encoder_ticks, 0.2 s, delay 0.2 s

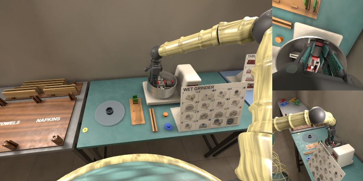R joints 115 34 43 95 -69 -58 -42, 794 -215 1003, 0 0 -100, 100 -3 0, 25. Torso joints 766. Base. Camera 130 -10 1615, 69 -8 -72, -12 -99 0
3357,2437,2539,3133,1262,1391,1572,25,766,0,0,2048

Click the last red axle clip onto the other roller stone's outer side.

3358,2438,2539,3133,1263,1390,1571,40,766,0,0,2048
